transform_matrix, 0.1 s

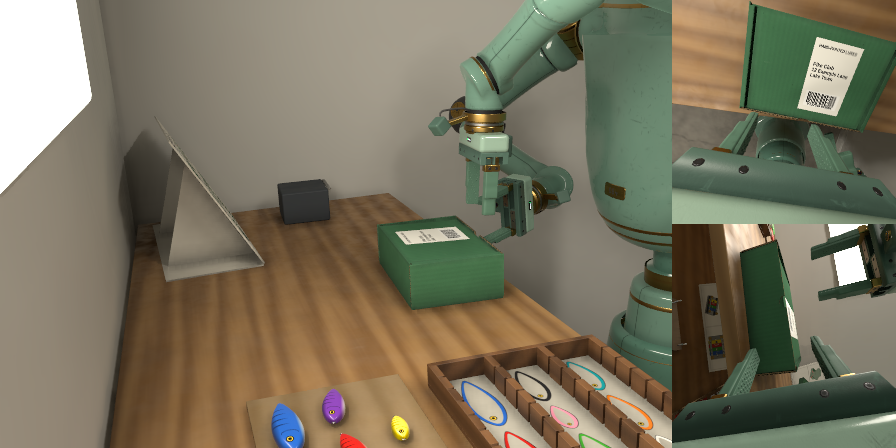R 372 -82 70, 91 40 -11, 9 5 99, 72. L 437 39 145, 7 0 -100, -10 -99 -1, 70. Base. Camera 939 1110 466, -22 -93 -28, -97 25 -7
right matrix: -0.407 0.093 0.908 0.372 0.913 0.052 0.404 -0.082 -0.009 0.994 -0.106 0.070; gripper: 0.072
left matrix: 0.993 -0.101 0.068 0.437 -0.102 -0.995 0.002 0.039 0.067 -0.009 -0.998 0.145; gripper: 0.070
base: 0.000 0.000 0.000

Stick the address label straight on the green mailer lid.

right matrix: -0.407 0.091 0.909 0.367 0.914 0.051 0.404 -0.124 -0.010 0.995 -0.103 0.082; gripper: 0.080
left matrix: 0.993 -0.101 0.059 0.448 -0.102 -0.995 0.006 0.088 0.058 -0.012 -0.998 0.158; gripper: 0.075
